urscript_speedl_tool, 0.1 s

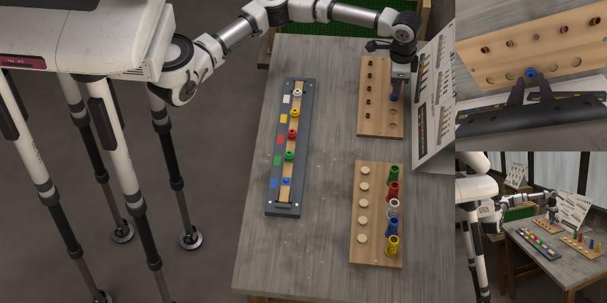R 371 1416 1328, 0 100 0, 16 0 99, 28. Base. Camera 2352, -6 78 62, 100 7 0

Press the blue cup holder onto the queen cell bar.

speedl(in_tool([0.000, -0.001, 0.050, 0.00, 0.00, 0.00]), a=5)
rq_move(191)
set_base([0.000, 0.000, 0.00])
